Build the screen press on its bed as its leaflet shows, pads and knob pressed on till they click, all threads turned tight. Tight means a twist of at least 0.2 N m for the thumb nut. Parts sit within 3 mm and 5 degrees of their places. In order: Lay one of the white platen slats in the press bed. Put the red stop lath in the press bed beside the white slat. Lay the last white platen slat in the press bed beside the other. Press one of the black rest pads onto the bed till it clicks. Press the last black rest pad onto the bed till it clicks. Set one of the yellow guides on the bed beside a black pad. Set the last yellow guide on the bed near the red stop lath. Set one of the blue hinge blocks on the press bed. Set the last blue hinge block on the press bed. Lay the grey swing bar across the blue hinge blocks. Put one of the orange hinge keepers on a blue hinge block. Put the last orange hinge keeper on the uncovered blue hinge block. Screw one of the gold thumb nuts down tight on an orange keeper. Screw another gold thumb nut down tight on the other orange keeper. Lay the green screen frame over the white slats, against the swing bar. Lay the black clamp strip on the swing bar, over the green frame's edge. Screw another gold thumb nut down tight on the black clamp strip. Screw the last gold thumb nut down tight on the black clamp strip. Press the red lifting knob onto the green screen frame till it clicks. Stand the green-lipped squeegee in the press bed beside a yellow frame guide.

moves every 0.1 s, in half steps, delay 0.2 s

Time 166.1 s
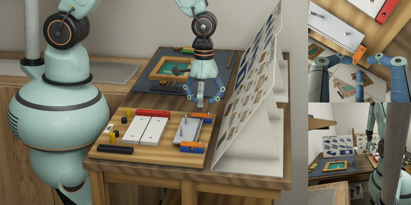C525 R537670616498599488516512598037t500473633i523513633m477514633e484540641

R501484554500450500500
R500484552500452500500
R501488540499464502500
R500492527500474500500
R500496514500486500500
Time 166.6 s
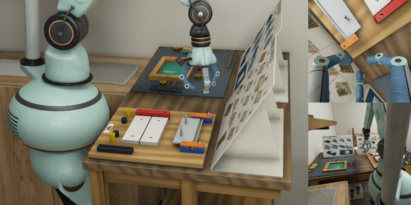C525 R537665628502599488478512597037t500473633i523513633m477514633e480537646

hold
hold
hold
Rt500498502i501501502m498501502
Rt500487510i512507510m488506510
Rt500470515i529517515m470517515
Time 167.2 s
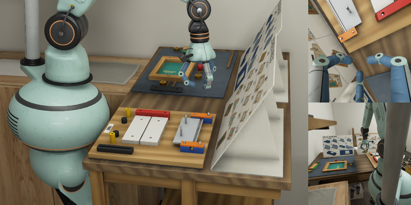C525 R537664631503599488466512593038t500473633i524513633m477514633e478536648

Rt500458512i539523512m461522512
Rt500460504i535520504m465520504
Rt500474498i521513498m478512498
Rt500488498
Rt500496499
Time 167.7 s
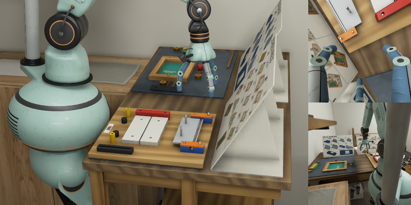C525 R537664631503599488466512593140t500422648i568539648m433539648e478536648

Rm499501500
R502494504500498500500t500513500i490494500m511494500
R502484511502496501500t500514500m511494500
R500482527502490501500i491494500m510495500
R499490546500482503500t500506499i491495499m509495499
R500498569502474504500t500505500i491494500m510494500
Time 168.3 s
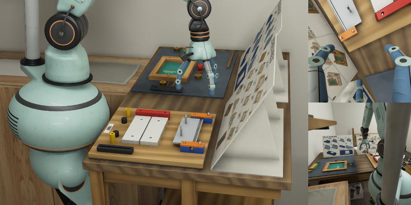C525 R537661633503599489464512593124t500431647i561535647m439535647e476535649

R504500591504466505500t500505500i490494500m510494500
R504500608504460505500t500506500i490494500m510494500
R504500616505456506500t500507500i490494500m510494500
R503500620507454505500t500508500i490494500m510494500
R502500622507454505500t500508500i490494500m510494500
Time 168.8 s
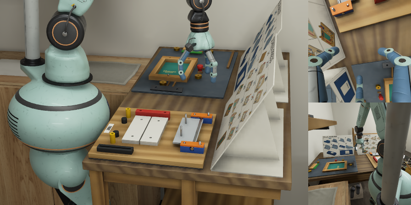C525 R538661656502600491438508578097t500439647i547527647m453527647e477536658

R502502622507454505500t500509500i490494500m510494500
R503502623508454503500t500509500i489494500m510494500
R505502621508454503500t500511500i489494500m511494500
R504504616506456502500t500512500i489494500m511494500
R502520597506464502500t500512500i495497500m505497500
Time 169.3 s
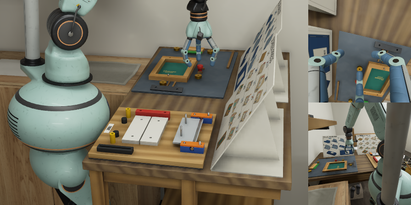C525 R539661690501600497410502544065t500453647i532518647m468518647e479539670

R502542563504476501500t500512500i495497500m505497500
R502556528502488501500t500512500
R501556508t500502500i495497499m505497499
R499550502503500500500t500505498i490494496m510494496
R498542499t500502499i497498499m503499499
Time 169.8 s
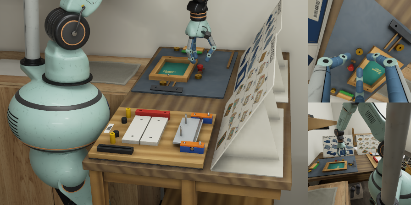C525 R539670708500600499402500521038t500471647i523513647m477513647e486547679

R501528498t500508498i494497497m506497497
Rt500502501i505503502m495503502
R500502500t500501500i499500500m501499500
Rt500498501i505503502m495503502
Rt500499501
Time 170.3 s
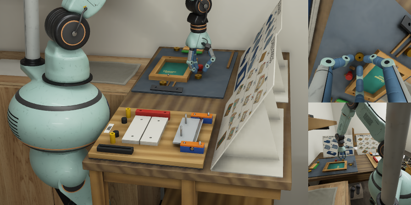C525 R539678708500600500402500521025t500477645i517510644m483510644e489550680

Rt500498501i505503501m495503501
hold
hold
hold
hold
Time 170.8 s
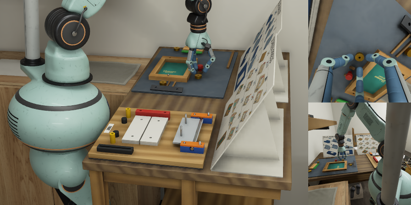C525 R539678708500600500402500522037t500474647i523513646m477513646e489550680

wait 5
R500510500
R500522500
R502528501
R502526501
R500516500
hold
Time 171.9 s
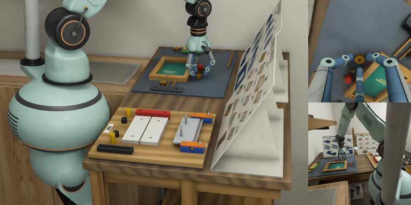C525 R539682708500600500402500522038t500474647i523514646m477514646e490552681

hold
Rt500505500i496498500m504498500
hold
Rt500505500i496498500m504498500
Rt500505500i496497500m504497500
Rt500505500i496497500m504497500
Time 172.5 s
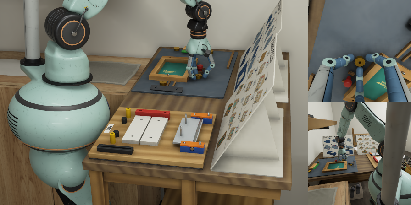C525 R539684708500600500402500522030t500478647i520512646m480512646e491553681

Rt500505500i496497500m504498500
Rt500500499i501500500m502499500
Rt500505497i494496497m506496497
Rt500510495i487493493m512493493
Rt500512495i485492492m513492492
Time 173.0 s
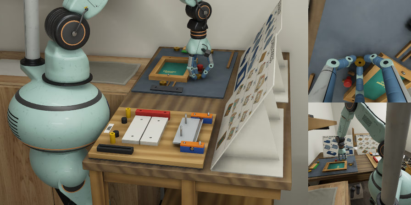C525 R539684708500600500402500522024t500481647i518511647m483510647e491553681

Rt500509497i489494495m510494495
hold
Rt500509496
Ri489493495
hold
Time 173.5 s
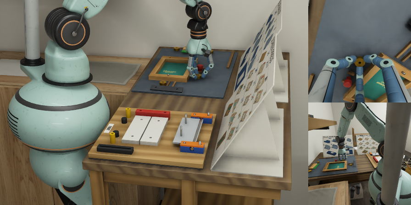C525 R539684708500600500402500522021t500483647i517510646m484509646e491553681

R500498500
R500490500
R500478500
R500468500
R498458499
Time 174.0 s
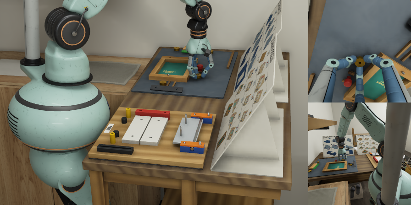C525 R539682708500600500402500522021t500483646i517510646m484510646e490552681

R500438497
R499426487500504503500
R502438452500518503500i488493494m511493494
R503460416500532500500t500510495i487492493m512492493
R502482394500540500500t500512495i485491492m514491493
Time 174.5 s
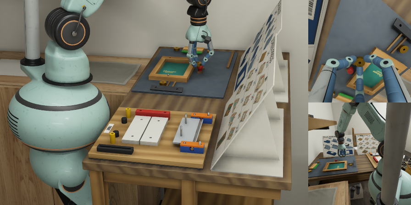C525 R539667706500600501403499525021t500483646i517510646m484510646e483544675

R502494384499544502500t500512494i484490491m515491492
R503500382497544500500
R503500382497544500500
R503500382498544499500
R502502384498544499500
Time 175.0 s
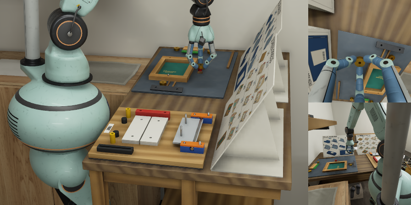C525 R540663676500600501420499560020t500483646i516510646m484509646e480538661

R502500384499544502500
R504500385499544502500
R503500382497544500500
R503500382497544500500
R504500385497544500500
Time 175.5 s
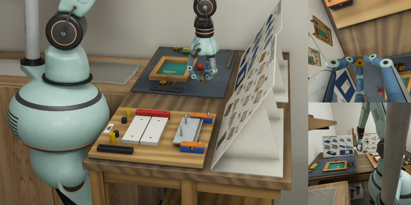C525 R541664647500600501448499585020t500483646i516510646m484509646e481538651

R504502387498542499500
R504512402498536499500
R500524424497528500500
R501530457497516500500
R502530484
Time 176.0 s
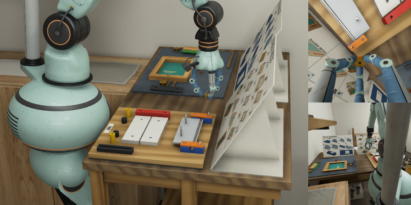C525 R541665614500600501487499599020t500483646i516510646m484509646e485541636

R501520498500502500500
hold
R500500500498500499500
hold
hold
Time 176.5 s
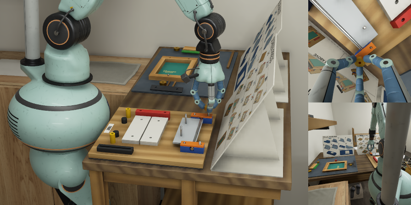C525 R541671610500600501493499600020t500483646i516510646m484509646e488544634

R500502500500492500500
R500506500500484500500
R500508500500476500500
R499506502500466500500
R500504500500456500500
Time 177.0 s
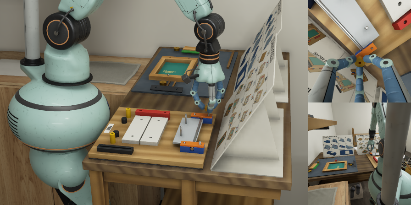C525 R541671610500600500485500599020t500483646i516510646m484509646e488544634

R500504500500450500500
R500506500500448500500
R500506500500448500500
R500506500500454500500
R500504500500462500500
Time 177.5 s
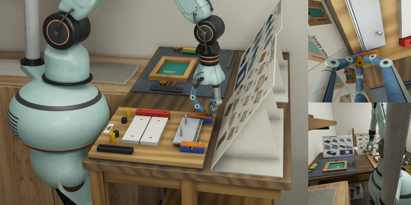C525 R541673610500600500444500583020t500483646i516510646m484509646e489545634

R500504500500472500500
R500502500500482500500
R500500500500490500500
hold
hold
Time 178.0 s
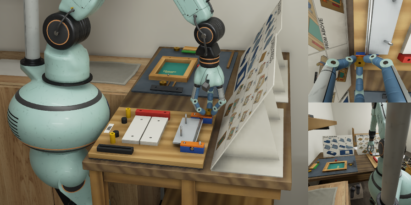C525 R541674610500600500423500564020t500483646i516510646m484509646e489545633

R502502501500550500500t500509496i490492494m512494494
R502502501500600500500t500508497i491493495m511494495
R500500500500616500500t500509496i489493494
R500502500500616500500t500510495i486492493m511491493
R500502500500618500500t500512494i485492492m513490492
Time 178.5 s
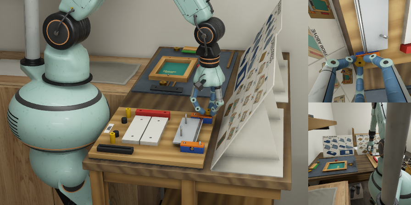C525 R541674610500600500451500587021t500483646i517509646m484510646e489545633

R500500500500618500500i484491491m514490492
R500500500501618498500
R500502500501618498500i484492492
R500502500500618500500
R500500500500618500500
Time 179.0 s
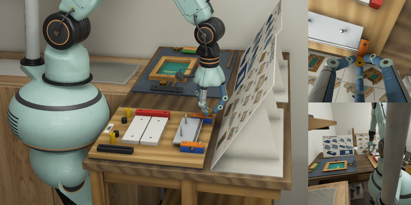C525 R541674610501600500565500576020t500483646i517509646m485510645e489545633

R503500500500620500500
R501500498501620498500
R500500500501616498500m513490493
R500502500500616500500
R501502498500618500500
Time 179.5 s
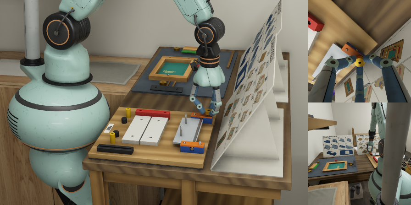C525 R541674610500600500597500475020t500482646i517509646m485509645e489545633

R501500498500620500500
R501500498501618498500
R500502500500618497500
R500502500500618500500
R500500500500616500500
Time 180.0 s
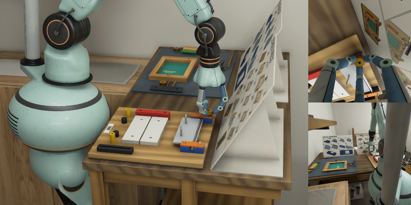C525 R541674611500600500531500405020t500482646i516509646m484509646e489545633

R501500498500616500500
R500502500500618500500
R500502500500620500500
R500500500500620500500
R500500500498618499500t500513494m514490492
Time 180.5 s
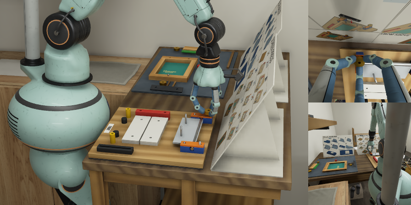C525 R541674610500600500421500439020t500482646i516509646m484509646e489545633

R500502500498610499500
R500502500500570500500
R500500500500526500500
Rt500511495i488493494m511491493
Rt500510496i489494495m510492494
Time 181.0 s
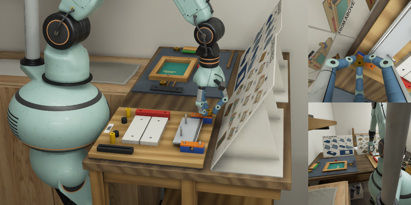C525 R541674610500600500402500519020t500482646i516509646m484509646e489545633

R500502500500498500500t500507497i492496496m507494496
R500502500500490500500t500502499i497499499m503498499
R500500500500474500500t500499500i501500500m499500500
R500500500500438500500t500497500i503501500m498502500
R500502500500404500500t500496500i503501500m497502500
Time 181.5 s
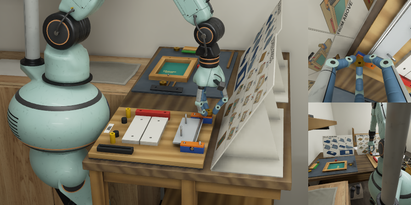C525 R541674610500600500402500518022t500482646i517510646m483509646e489545633

R500500500499386502500m498502500
R500498500499384502500
R502498501502384501500t500499500i501501500m499501500
R502500501502384501500t500499500
R500500500500382500500t500499500i501501500
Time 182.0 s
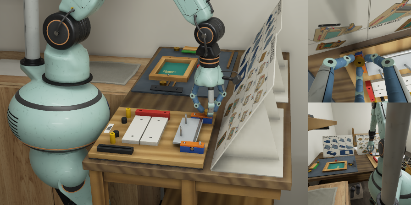C525 R541674611500600499422500437029t500477646i520511646m480511646e489545634

R500500500500384500500
R500500500500384500500
R500500500500384500500
R500498500500386500500
R500500500500384500500
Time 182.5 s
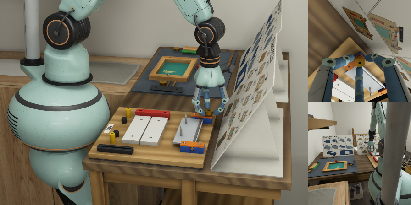C525 R541674611500600500532500405032t500476646i521512646m479511646e489545634

R500500500499382502500
R500500500499386502500
R500500500500384500500
R500500500500382500500
R500500500499382502500
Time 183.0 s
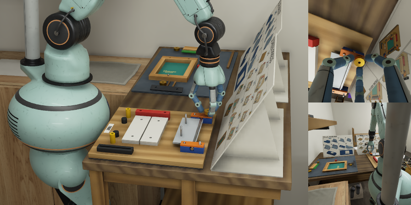C525 R541674611500600500599500484032t500476646i521512646m479511646e489545634

R500500500499384502500
R500500500502384501500
R500500500502382501500
R500500500500384500500
R500500500498384499500
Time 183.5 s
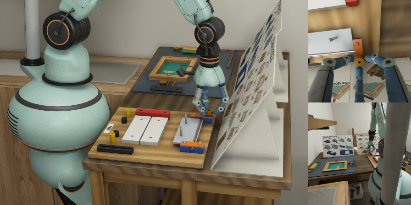C525 R541674611500600500558500581032t500476646i521512646m479511646e489545633

R500500500500384500500
R500500500499386502500
R500500500500384500500
R500500500500392500500
R500500500500434500500
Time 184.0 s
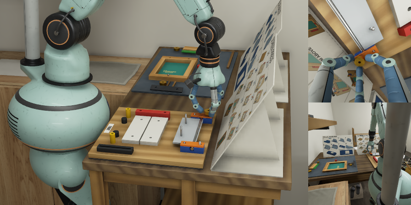C525 R541674611500600500464500593032t500476646i521512646m479511646e489545634

R500500500500476500500
hold
R500500500
Rt500505500i496498500m504498500
hold
